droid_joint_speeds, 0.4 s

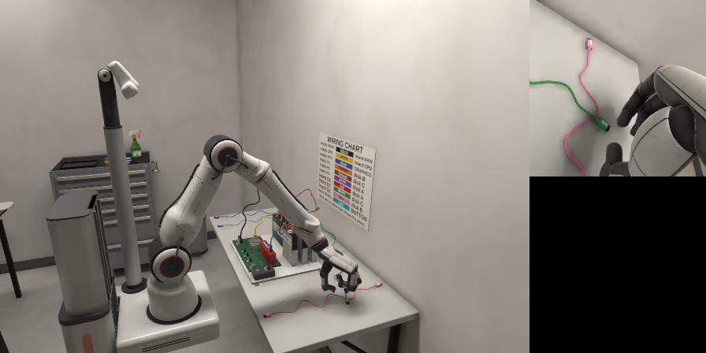R joints -3 24 116 -78 29 79, 644 -55 47, -8 -16 -98, 91 -42 0, 14, tips 24 42 155, 24 92 157, 9 61 105, -14 58 93, -30 55 84. Torso joints 485. Base. Camera 33 -931 814, 33 90 -29, 94 -34 -1

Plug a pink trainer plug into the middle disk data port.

[0.01, 0.08, -0.09, 0.02, -0.01, -0.03, 0.90, 0.000, 0.000, 0.000, 0.000, 0.000, 0.000, 0.000, 0.000, 0.000, 0.000, 0.000, 0.000, 0.000, 0.000, 0.000, 0.000, 0.000, 0.000, 0.000]
